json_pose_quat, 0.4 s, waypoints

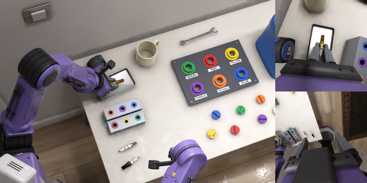R 537 15 290, 0 0 -100, 0 -100 0, 94. L 438 437 29, 54 13 -83, 24 -97 0, 17. Camera 272 -178 1684, 14 32 -94, 97 -25 6
{"right": {"position": [0.537, 0.015, 0.290], "rotation": [0.000, -1.000, 0.000, 0.000], "gripper": 0.094}, "left": {"position": [0.438, 0.437, 0.029], "rotation": [0.032, -0.951, -0.115, -0.286], "gripper": 0.017}}

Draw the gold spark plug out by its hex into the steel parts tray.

{"right": {"position": [0.536, 0.015, 0.290]}, "left": {"position": [0.438, 0.436, 0.022], "rotation": [0.031, -0.951, -0.111, -0.287], "gripper": 0.000}}
